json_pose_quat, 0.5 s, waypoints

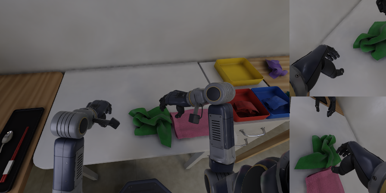R 415 -150 856, 4 4 -100, 63 78 6, 52, tips 15 14 124, 21 80 126, 4 81 125, -13 81 122, -28 83 109. L 413 127 855, 9 -2 -100, -98 19 -9, 44, tips 15 -18 124, 21 -76 125, 4 -77 125, -12 -77 121, -27 -79 109. Base. Head -6 52. Camera 108 -8 1370, 62 -6 -78, -10 -100 0
{"right": {"position": [0.415, -0.150, 0.856], "rotation": [0.012, 0.332, 0.943, 0.027], "gripper": 0.052, "thumb": [0.015, 0.014, 0.124], "index": [0.021, 0.080, 0.126], "middle": [0.004, 0.081, 0.125], "ring": [-0.013, 0.081, 0.122], "little": [-0.028, 0.083, 0.109]}, "left": {"position": [0.413, 0.127, 0.855], "rotation": [0.028, -0.636, 0.770, -0.033], "gripper": 0.044, "thumb": [0.015, -0.018, 0.124], "index": [0.021, -0.076, 0.125], "middle": [0.004, -0.077, 0.125], "ring": [-0.012, -0.077, 0.121], "little": [-0.027, -0.079, 0.109]}, "base": [0.000, 0.000, 0.000], "head": [-0.098, 0.899]}

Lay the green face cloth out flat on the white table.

{"right": {"position": [0.471, -0.125, 0.839], "rotation": [0.002, 0.035, 0.999, 0.019], "thumb": [0.015, 0.013, 0.124], "middle": [0.004, 0.080, 0.125], "ring": [-0.013, 0.080, 0.122], "little": [-0.027, 0.083, 0.109]}, "left": {"position": [0.468, 0.046, 0.839], "rotation": [0.011, -0.589, 0.808, -0.013], "ring": [-0.012, -0.076, 0.121]}}
